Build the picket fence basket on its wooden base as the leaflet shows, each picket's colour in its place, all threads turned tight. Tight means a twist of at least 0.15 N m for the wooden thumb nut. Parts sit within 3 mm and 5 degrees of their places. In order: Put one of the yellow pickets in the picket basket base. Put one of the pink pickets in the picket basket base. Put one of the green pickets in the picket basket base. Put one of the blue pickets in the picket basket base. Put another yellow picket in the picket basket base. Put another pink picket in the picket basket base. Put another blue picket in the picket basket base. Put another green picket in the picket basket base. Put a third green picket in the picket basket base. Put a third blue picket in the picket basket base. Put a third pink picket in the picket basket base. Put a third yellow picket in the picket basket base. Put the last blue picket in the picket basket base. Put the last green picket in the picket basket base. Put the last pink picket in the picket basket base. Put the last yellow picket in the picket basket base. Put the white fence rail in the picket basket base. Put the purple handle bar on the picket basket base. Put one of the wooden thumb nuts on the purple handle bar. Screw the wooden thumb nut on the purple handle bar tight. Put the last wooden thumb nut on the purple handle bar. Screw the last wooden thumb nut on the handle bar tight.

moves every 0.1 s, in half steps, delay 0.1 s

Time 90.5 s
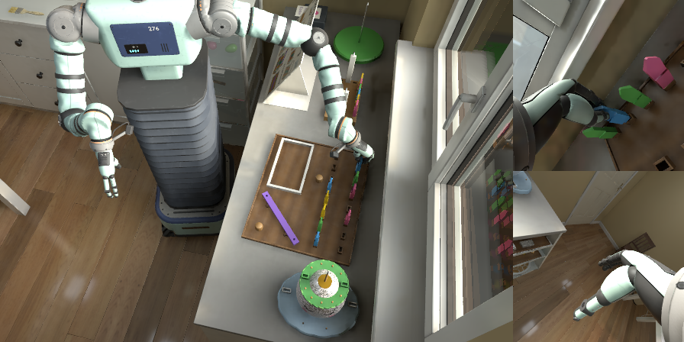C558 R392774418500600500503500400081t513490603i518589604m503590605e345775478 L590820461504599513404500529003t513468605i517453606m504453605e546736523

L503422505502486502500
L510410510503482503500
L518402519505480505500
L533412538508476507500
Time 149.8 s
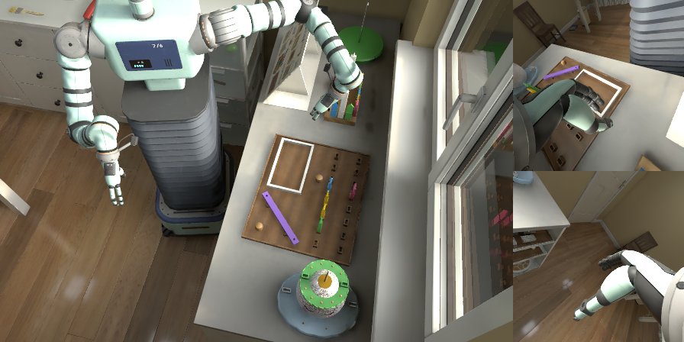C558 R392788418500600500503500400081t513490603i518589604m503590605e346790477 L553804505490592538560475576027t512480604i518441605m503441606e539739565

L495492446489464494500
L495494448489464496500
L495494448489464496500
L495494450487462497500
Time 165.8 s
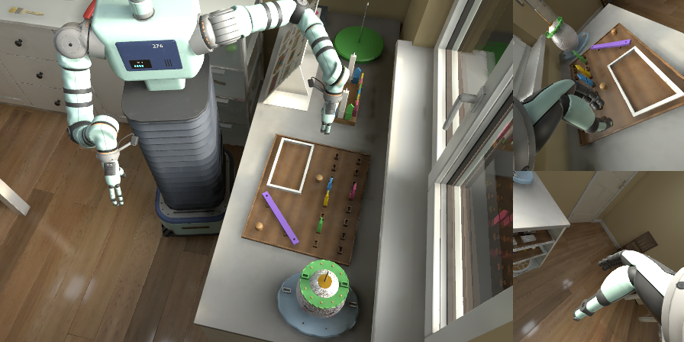C558 R392788418500600500503500400081t513490603i518589604m503590605e346790477 L558807490495598518502482598026t513480605i517442605m504441605e535745571

L498492460495464495500
L500490459495464495500e508508482
L499492457495464495500
L499492457495464495500
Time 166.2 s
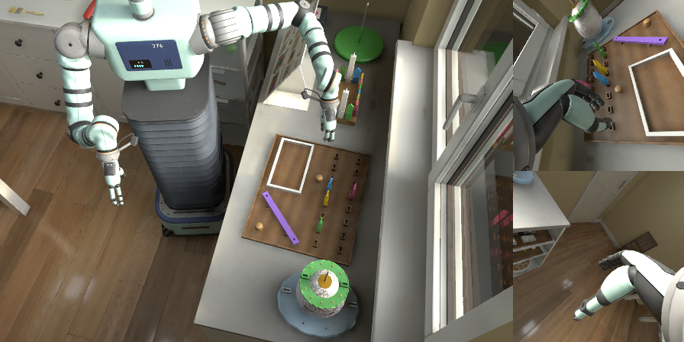C558 R392788418500600500503500400081t513490603i518589604m503590605e346790477 L558806480495599513473486595026t513480605i517442605m504441605e537745567

L499492457495464495500
L501492455495464495500
L501492455495464497500
L503492454495464497500
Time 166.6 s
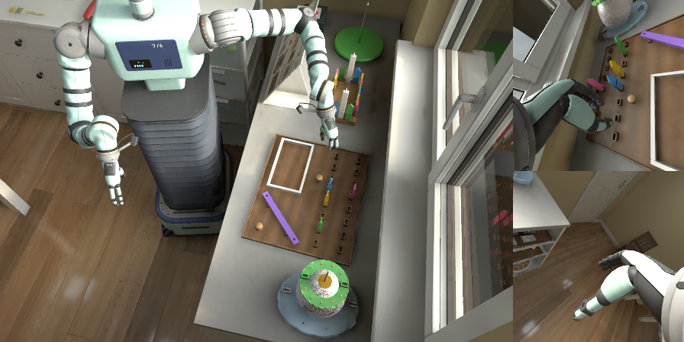C558 R392788418500600500503500400081t513490603i518589604m503590605e346790478 L558805471495600509451490586026t513480605i517442605m504441605e540747560

L503492454495464497500
L502494453495464497500
L504494450495464497500
L505496448497462497500
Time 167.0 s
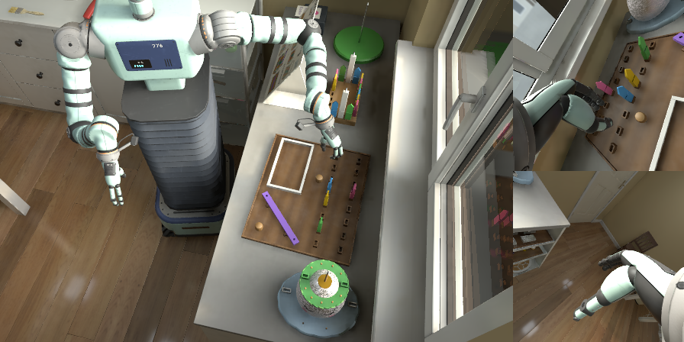C558 R392788418500600500503500400081t513490603i518589604m503590605e346790477 L560805459495600504426494567026t513480605i517442605m504441605e543750549

L507502445497462497500
L507510445497464495500
L504524452497466495500
L502536463497470497500
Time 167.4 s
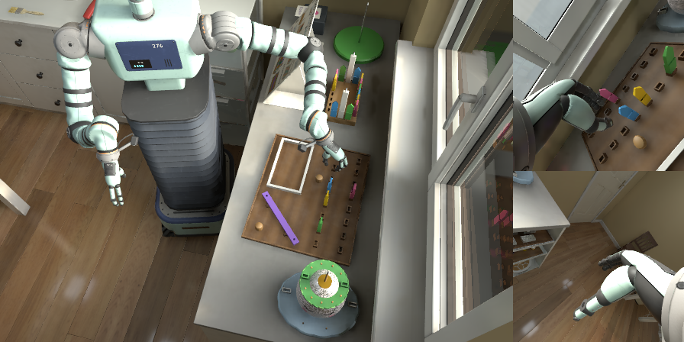C558 R392788418500600500503500400081t513490603i518589604m503590605e346790478 L562807446498600501410498544026t513480605i517442605m504441605e544756533

L500538480499478496500
L497532495499486496500
L496518501
hold
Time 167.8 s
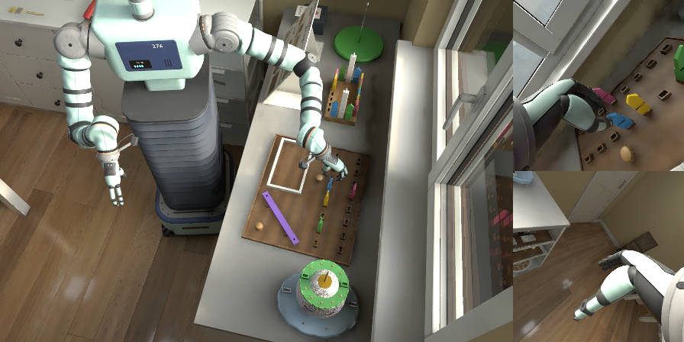C558 R392788418500600500503500400081t513490603i518589604m503590605e346790478 L562815442500600500405500530026t513480605i517442605m504441605e540764524

hold
hold
L498508502500498500500t500496500i500503500m500503500
L499520504t500494500i500505500m500505500
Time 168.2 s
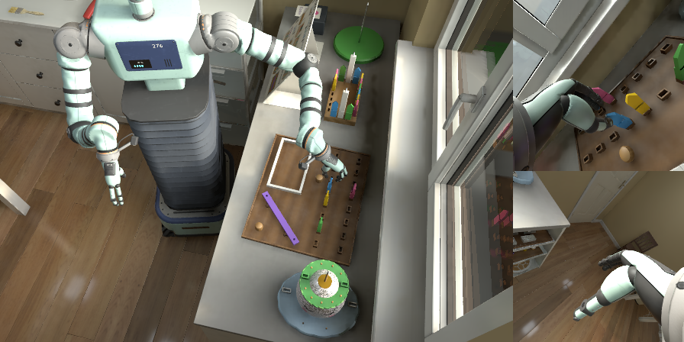C558 R392788418500600500503500400081t513490603i518589604m503590605e346790478 L562816442500600500404500529026t513480605i517442605m504441605e540764524

L497526503t500494500i500505500
L498526502t500495500i500506500m500505500
L498522502t500495500i500506500m500505500
L498516502t500495500i500506500m500505500
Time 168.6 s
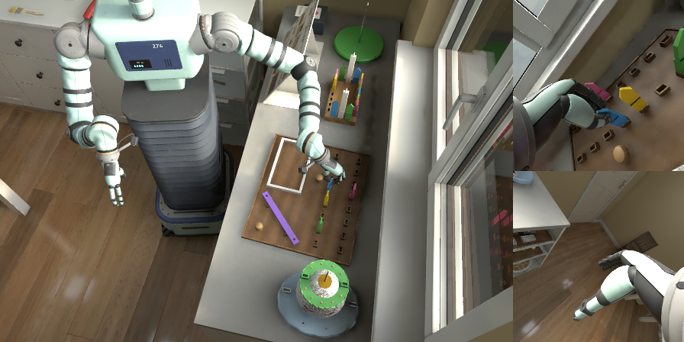C558 R392788418500600500503500400081t513490603i518589604m503590605e346790478 L562822442500600500404500529015t513474605i517447606m504446605e539767524

L498508502t500495500i500506500m500505500
Lt500495500i500506500m500505500
Lt499500500i500503500m500505500
Lt500497499i500503499m500501500
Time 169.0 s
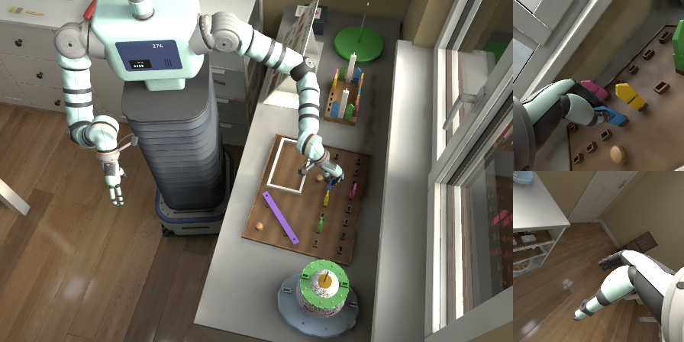C558 R392788418500600500503500400081t513490603i518589604m503590605e346790478 L562824442500600500404500529005t513470605i518453606m504452606e538768523

Lt500492498i500505498m500501499
L498498500t501487496i500507497m500501498
Lt501486495i499508497m500503498
L497494503
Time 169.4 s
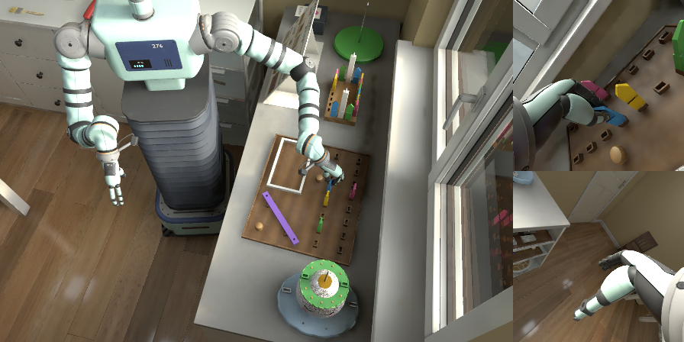C558 R392788418500600500503500400081t513490603i518589604m503590605e346790478 L562825442500600500404500529003t513469605i518454606m504452605e538768523

L497482503i499509497
L498466502
L498456502500504500500
L498450502500508500500
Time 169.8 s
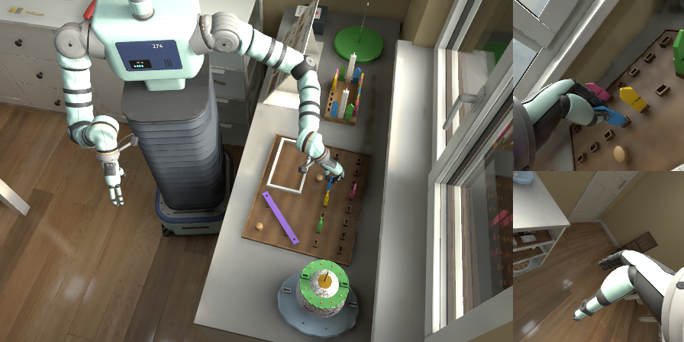C558 R392788418500600500503500400081t513490603i518589604m503590605e346790478 L562820442500600500404500529003t513468605i518454606m504452605e539767524

L498440502500516500500
L500428502500526500500
L501424506500534500500
L502424510500536500500
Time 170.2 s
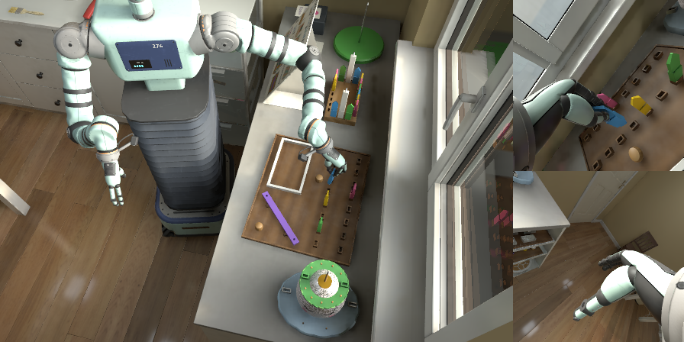C558 R392788418500600500503500400081t513490603i518589604m503590605e346790478 L562807442500600500410500544003t512468605i518454606m504452605e543760527

L501428516500536500500
L501438522502536500500
L498458537502536500500
L495480552500536500500t502488496i499509496m500504498
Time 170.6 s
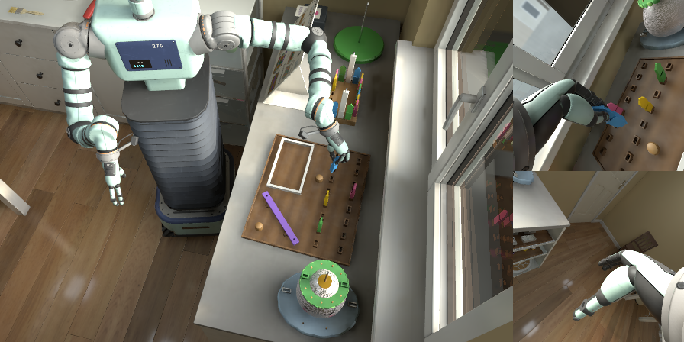C558 R392788418500600500503500400081t513490603i518589604m503590605e346790478 L563793446501600500426500567003t512468605i518454606m504452605e546748536

L494498557500538500500
L494510557502536500500
L491516555502536500500
L490520551502536500500
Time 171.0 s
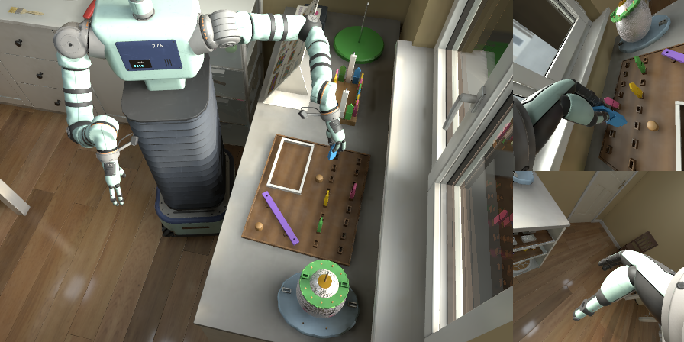C558 R392788418500600500503500400081t513490603i518589604m503590605e346790478 L562793459501600500448500586003t513468605i518454606m504452605e543747551

L492520549502536500500e477514548
L492518551502538500500
L490518551502538500500
L490518549500536500500
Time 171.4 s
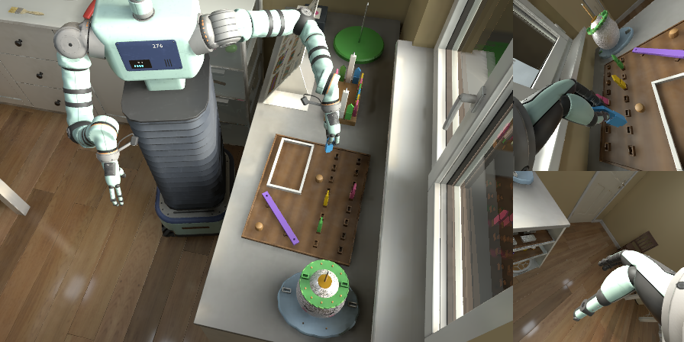C558 R392788418500600500503500400081t513490603i518589604m503590605e346790477 L560798470502600501475500597003t513468605i518454606m504452605e538749562

L492516549500536500500
L492516549502538500500
L492516549502538500500
L494516548502536502500
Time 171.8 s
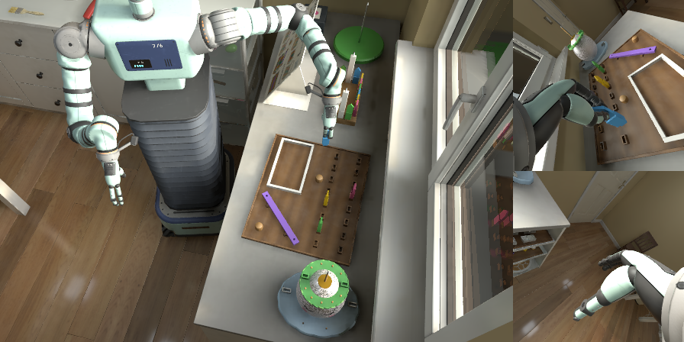C558 R392788418500600500503500400081t513490603i518589604m503590605e346790477 L559802479502600501499499600003t513468605i518454606m504452605e534750569

L494516548502536502500
L494514548502538500500
L494512548502538500500
L496512548502536502500
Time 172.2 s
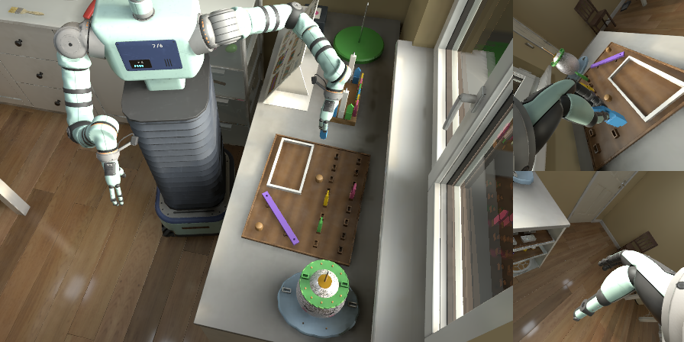C558 R392788418500600500503500400081t513490603i518589604m503590605e346790477 L558807491502600501531498595003t513468605i518454606m504452605e530752573

L496512550502536502500
L496512550502538500500
L499510551502538500500t503488496
L499510551502536502500
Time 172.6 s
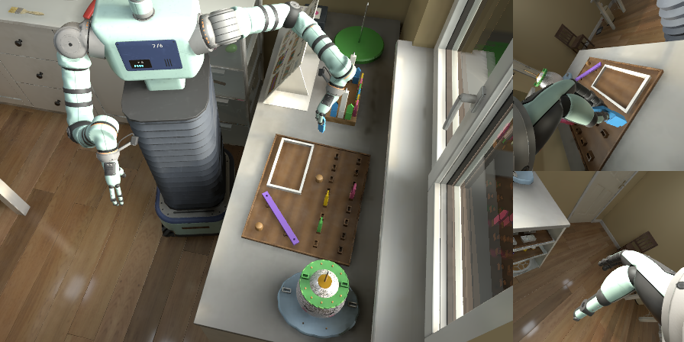C558 R392788418500600500503500400081t513490603i518589604m503590605e346790477 L557810502503600501557498582003t513468605i518454606m504452605e529753575

L499510551502536502500
L499508553500536502500
L501506553500536502500
L503506554502536502500
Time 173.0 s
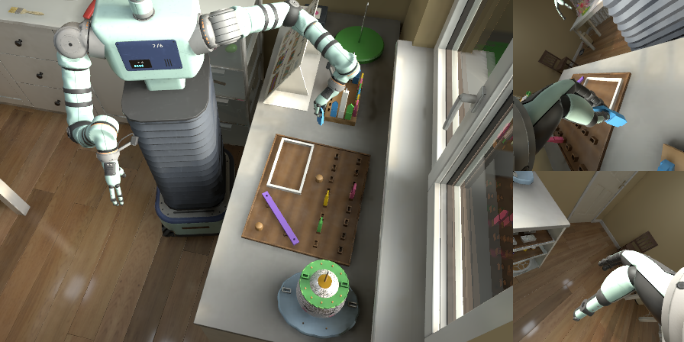C558 R392788418500600500503500400081t513490603i518589604m503590605e346790477 L557813513501600500577499563003t513468605i518454606m504452605e528752576

L506506556502538500500
L508506556502538500500
L508506558502536502500
L511504559502536502500
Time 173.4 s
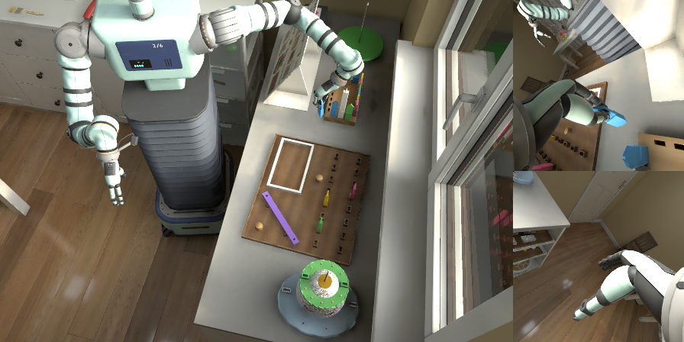C558 R392788418500600500503500400081t513490603i518589604m503590605e346790477 L559815526501600500592499538003t513468605i518454606m504452605e529750576

L514502558500536500500
L517502560500536500500
L522500563502538500500
L526498564502538500500
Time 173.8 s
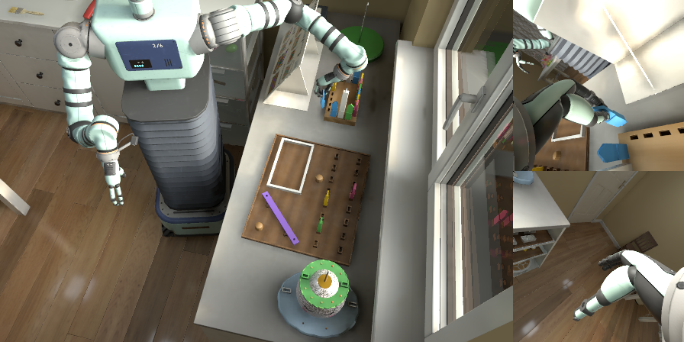C558 R392788418500600500503500400081t513490603i518589604m503590605e346790477 L563816539500600500599500511003t513468605i518454606m504452605e530748576

L531498561502534500500
L534496556502530500500
L522496534502520500500
hold
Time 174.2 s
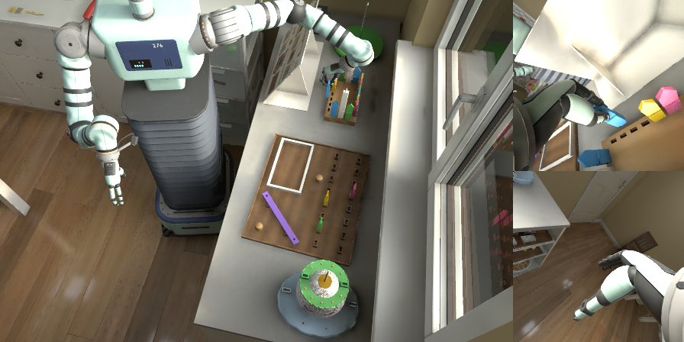C558 R392788418500600500503500400081t513490603i518589604m503590605e346790477 L570816552499600500599501486003t513468605i518454606m504452605e532747574

hold
hold
hold
hold
hold
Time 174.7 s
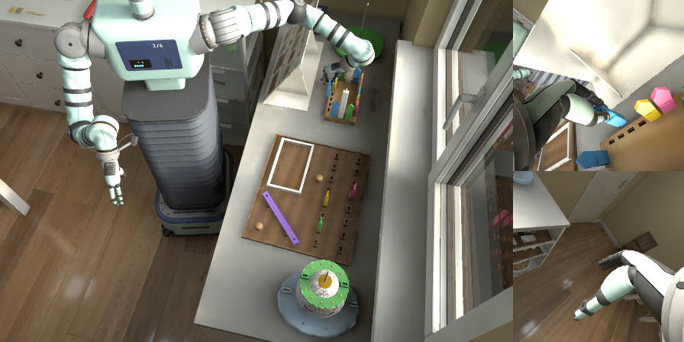C558 R391788418500600500503500400081t513490603i518589604m503590605e346790477 L570816552499600500599501485003t513468605i518454606m504452605e532747574

L500498500
hold
hold
hold
L512496516500508500500
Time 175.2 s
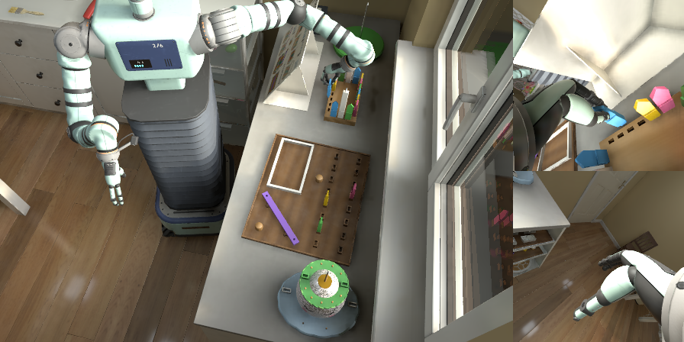C558 R392788418500600500503500400081t513490603i518589604m503590605e346790477 L571816552500600500599501485003t513468605i518454606m504452605e532747573

L525498530500516500500
L526504525500516498500
L518508517500512498500
L508504509
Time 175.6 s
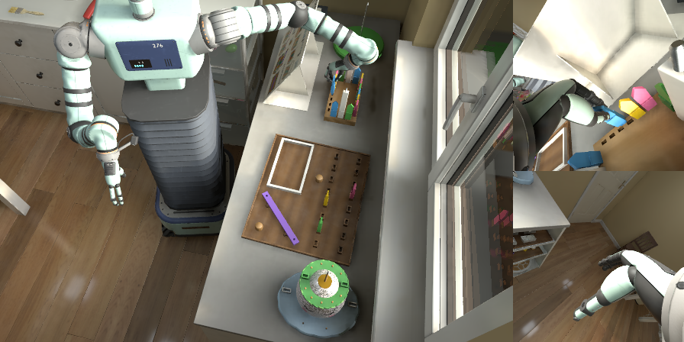C558 R392788418500600500503500400081t513490603i518589604m503590605e346790477 L575817557500600500597500476003t513468605i518454606m504452605e534749571

L501498504502502500500
hold
L498496500
hold
L500502502502496502500
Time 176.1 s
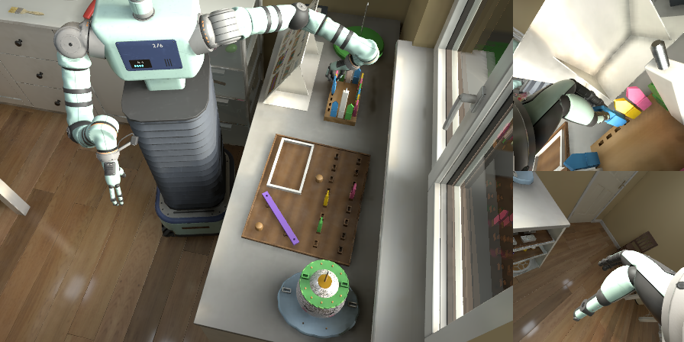C558 R391788418500600500503500400081t513490603i518589604m503590605e346790477 L576818558500600501597500474003t513468605i518454606m504452605e534750569

L501506504503492505500
L498506502503494505500
L498506502
L498508500
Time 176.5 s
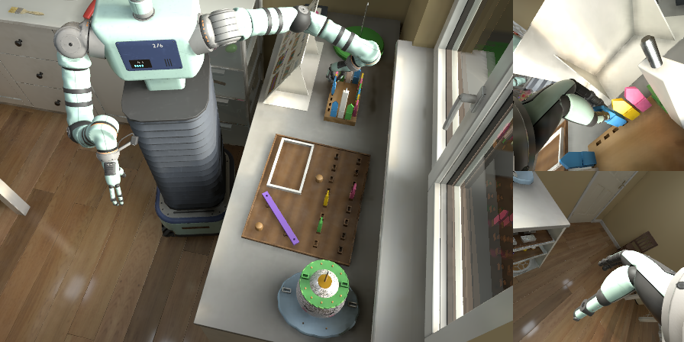C558 R392788418500600500503500400081t513490603i518589604m503590605e346790477 L576819558497600502597504478003t513468605i518454606m504452605e536751567

L496508501
L496508501
L498508500
L498508500
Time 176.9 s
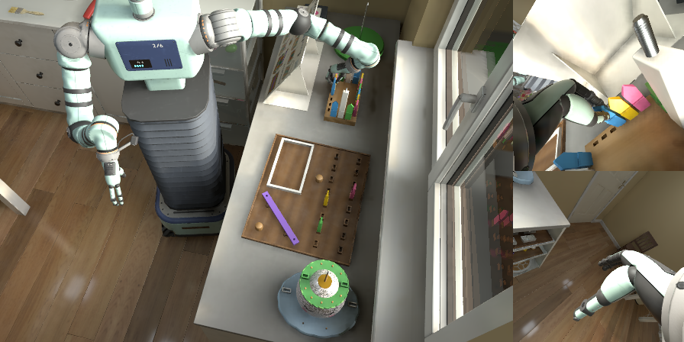C558 R392788418500600500503500400081t513490603i518589604m503590605e346790477 L576822558496600503597504478003t513468605i518454606m504452605e535753565

L498506500
L498502500
hold
hold
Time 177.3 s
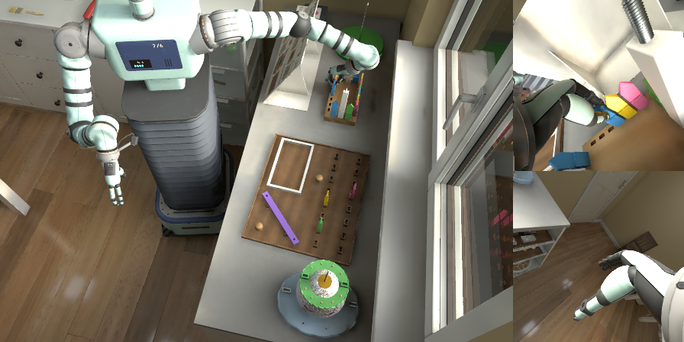C558 R392788418500600500503500400081t513490603i518589604m503590605e346790477 L576824558496600503597504478003t513468605i518454606m504453605e535754564

Lt500494498i499505498m500502499
L500496500t500499500i500500501m500501500
Lt500501500i500499500m500499500
L498496500t500502500i500499500m500498500
Lt500502500i500498499m500497500
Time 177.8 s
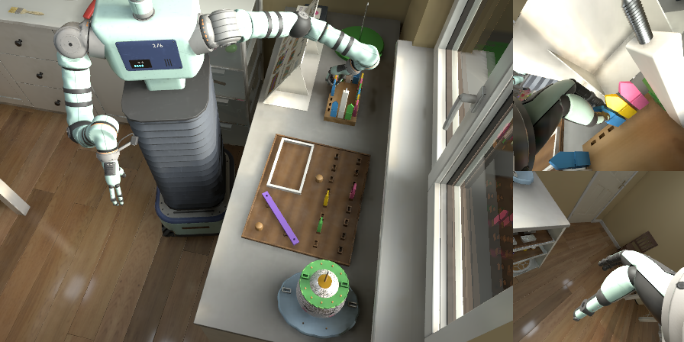C558 R392788418500600500503500400081t513490603i518589604m503590605e346790477 L577824558496600503597504478005t513469605i518452607m503452605e535754564

L496494501t500502500i500494500m500497500
L498478500t500508499i500491498m500492500
L498462498t500510499i500485498m500491500
L487456488500498500500t500507499i500489498m500494500e495472524
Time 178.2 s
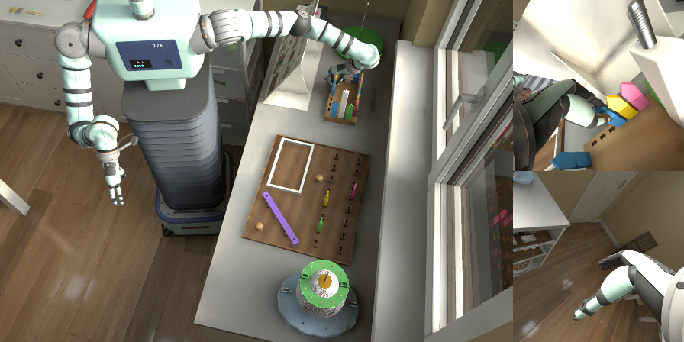C558 R392788418500600500503500400081t513490603i518589604m503590605e346790477 L576823558496600503597504478009t513472605i517452607m503449605e535753565

L476456472500492500500t500503500i500494499m500497500
L462462447500482500500i500499500
L450468427500472500500
L446474417502464500500
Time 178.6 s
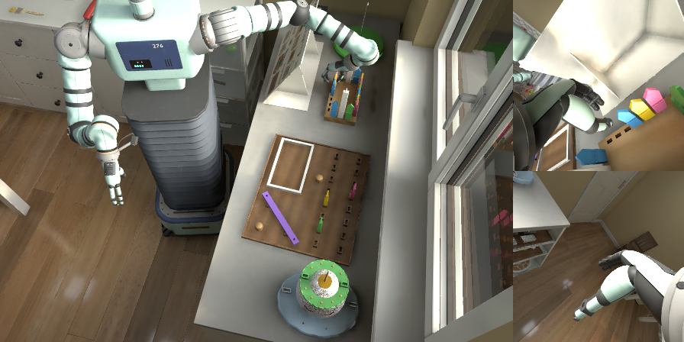C558 R392788418500600500503500400081t513490603i518589604m503590605e346790477 L573814553497600503598503482027t513480604i517441605m503442605e534745571

L447476413502462498500
L451480414499462496500e492508510
L456482417499462496500e489526506
L461484420499462496500e489528504
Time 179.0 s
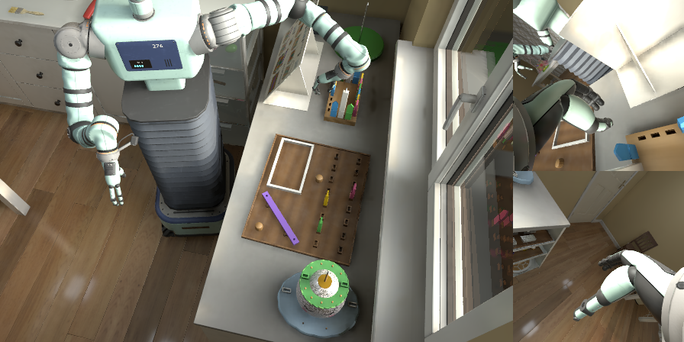C558 R392788418500600500503500400081t513490603i518589604m503590605e346790477 L561808532500600505599500511027t513480604i517441605m503441605e533742575

L463484422499462496500
L466484425499460496500
L470484427497462495500
L472486428497462495500
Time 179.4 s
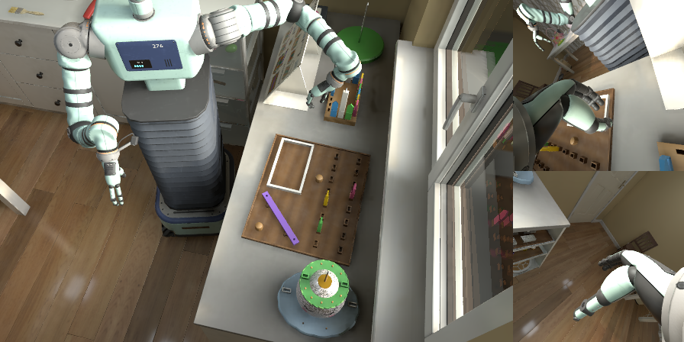C558 R392788418500600500503500400081t513490603i518589604m503590605e346790477 L554806517502600506593496536027t513480604i517441605m503441605e531746575

L475488432497462497500
L478488433495462497500
L482488434495462497500
L482488436493462497500
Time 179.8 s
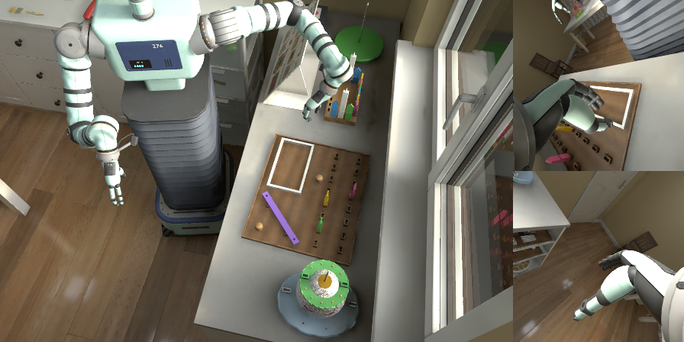C558 R392788418500600500503500400081t513490603i518589604m503590605e346790477 L548803500504600506577493564027t513480604i517441605m503441605e532749573

L485488438493462497500
L487490439493462497500
L487490439494462499500
L489490441494462499500
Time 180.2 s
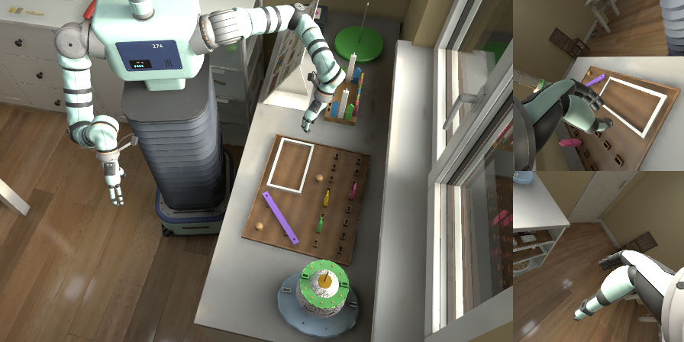C558 R392788418500600500503500400081t513490603i518589604m503590605e346790477 L545801486504600504555495583027t513480604i517441605m503441605e533751570

L492490442494462499500e508514478
L492490444494462499500e507516476
L492490444494462501500
L495490446492462502500
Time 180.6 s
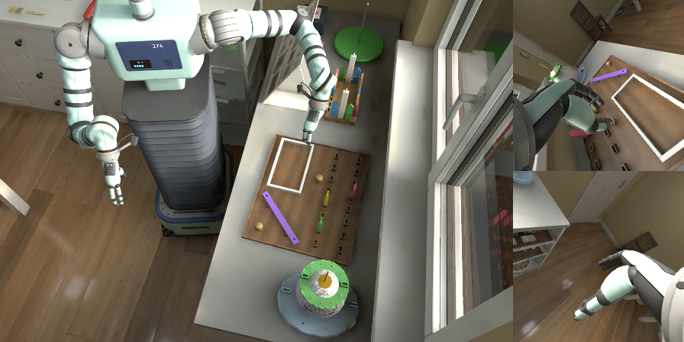C558 R392788418500600500503500400081t513490603i518589604m503590605e346790477 L543800474503600502533497594027t513480604i517441605m503441605e536753565

L497492446492462502500
L499492445494462501500
L499492445494462501500
L499492447495462503500
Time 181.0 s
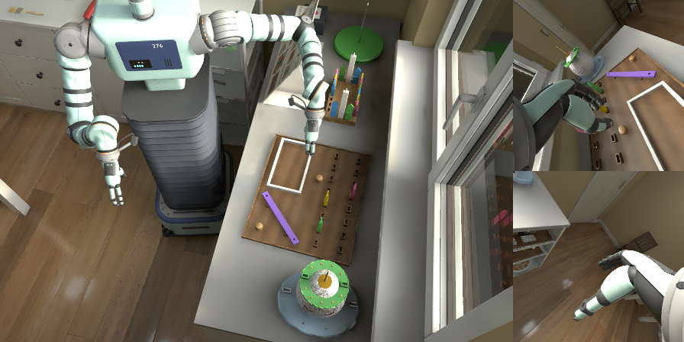C558 R392788418500600500503500400081t513490603i518589604m503590605e346790477 L542799462502600499505501600027t513480604i517441605m503441605e539755557

L501494447495462503500e504528452
L501494447495462503500
L501494447495462503500
L503496448495464503500
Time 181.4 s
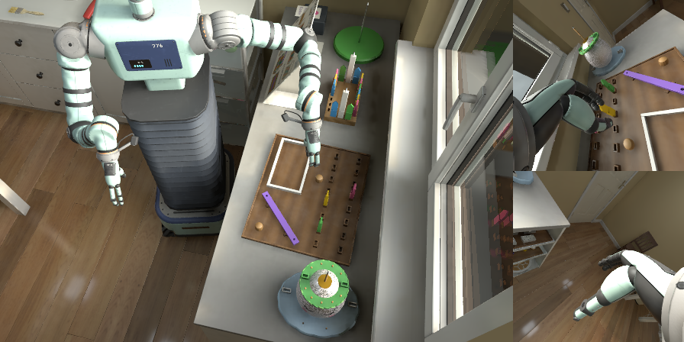C558 R392788418500600500503500400081t513490603i518589604m503590605e346790478 L542798450499600496476504597027t513480604i517441605m503441605e540759546

L505496448495464503500
L505496446495462505500
L505498446497462505500
L507502445497464505500
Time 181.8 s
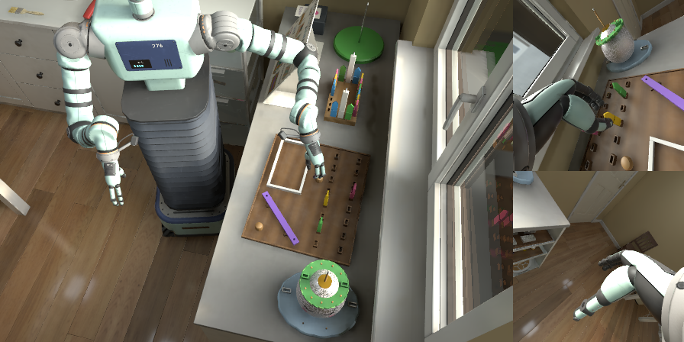C558 R392788418500600500503500400081t513490603i518589604m503590605e346790478 L544798436497600492446505584027t513480604i517441605m503441605e540764533

L508502443497464505500
L510506441497464505500
L511510438497464505500
L513516438499462504500
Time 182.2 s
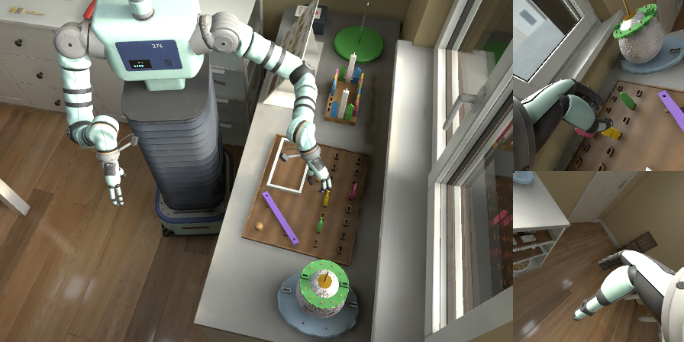C558 R392788418500600500503500400081t513490603i518589604m503590605e346790478 L546800423495599489424503565027t513480604i517441605m503441605e536769516

L513524438498462502500
L512540442498464502500
L510552451498468502500
L504548471500478500500
